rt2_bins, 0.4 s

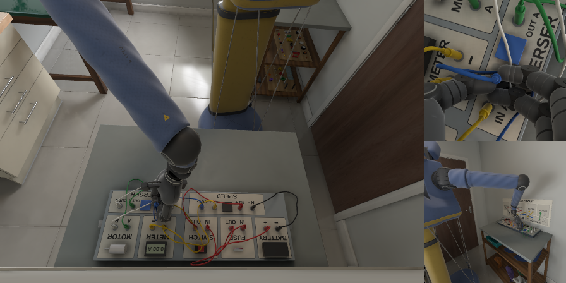R 756 -564 44, 17 -37 -91, -99 -7 -16, 0, tips 0 -11 159, 15 12 162, -15 0 157. Base. Camera 961 -482 793, -49 17 -86, 21 97 8

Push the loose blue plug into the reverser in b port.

0 127 128 119 151 142 136 255 128 128 128 128 128 128 128 128 128 128 128 128
